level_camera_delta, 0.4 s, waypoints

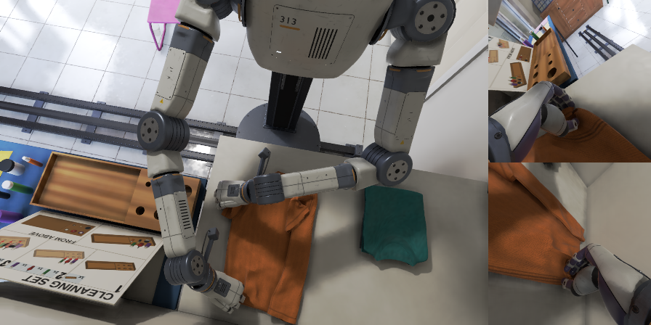R -60 875 -98, -7 98 -18, 91 -1 -41, 13, tips 15 33 124, 21 60 126, 4 61 125, -12 59 122, -28 61 109. L -56 877 175, 0 100 -1, 99 0 -12, 23, tips 15 -26 124, 21 -64 125, 4 -64 125, -12 -62 122, -28 -65 109. Base. Camera 893, -2 95 30, 100 2 0

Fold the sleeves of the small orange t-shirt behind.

R501505499500500501487t500507500i500491500m500493500r500492500l500492500 L505503497500500500487t500494500i500508500m500508500r500510500l500508500 B500500500
